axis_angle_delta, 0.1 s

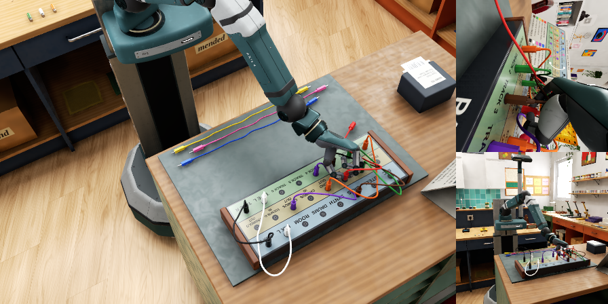R 727 328 84, 73 -17 -66, 36 92 16, 1, tips 16 34 107, 19 54 109, 7 45 63. Base. Camera 1245 -135 1147, -56 16 -81, 38 92 -7

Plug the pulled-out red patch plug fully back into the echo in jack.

position: -0.2 0.1 -0.4; rotation: 0.37 0.85 -0.37 2.7; gripper: 0.0; thumb: 0.3 1.2 -0.6; index: 0.3 -1.4 -0.9; middle: 0.0 0.0 0.0
base: 0.0 0.0 0.0
